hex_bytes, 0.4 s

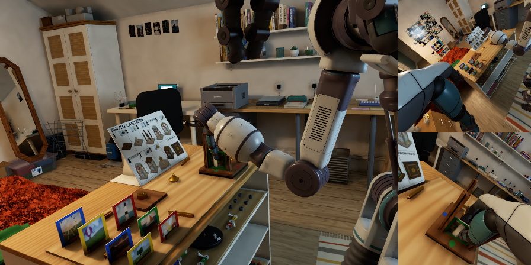R 44 462 1332, 2 100 8, 43 -8 90, 2, tips 22 46 153, 34 69 154, 9 67 154. L 95 -4 292, 0 100 0, 59 0 -81, 119, tips 22 14 152, 30 -130 154, 6 -130 154. Base. Camera 568, -2 25 97, 100 8 0

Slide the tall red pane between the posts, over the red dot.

8018156D1800800800D017F37A17FD80085B7FE80087D800800800800800800800000800800800800800800800800800800800800
